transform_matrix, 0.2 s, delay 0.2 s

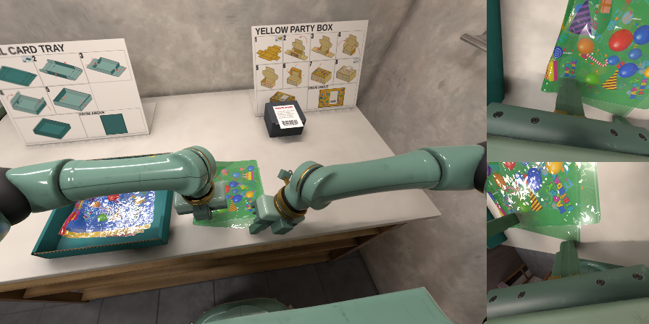R 326 -61 796, -5 52 -85, -2 -85 -52, 0. L 380 56 796, -1 0 -100, 1 -100 0, 0. Base. Head -8 53. Camera 170 -10 1293, 60 -8 -80, -14 -99 0
right matrix: 0.999 -0.018 -0.047 0.326 0.009 -0.854 0.521 -0.061 -0.050 -0.521 -0.852 0.796; gripper: 0.000
left matrix: 1.000 0.015 -0.005 0.380 0.015 -1.000 0.001 0.056 -0.005 -0.001 -1.000 0.796; gripper: 0.000
base: 0.000 0.000 0.000
head: -0.138 0.924

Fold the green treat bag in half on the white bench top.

right matrix: 0.999 -0.019 -0.047 0.326 0.008 -0.853 0.521 -0.061 -0.050 -0.521 -0.852 0.793
left matrix: 1.000 0.015 -0.004 0.379 0.015 -1.000 0.000 0.056 -0.004 0.000 -1.000 0.791
head: -0.140 0.924
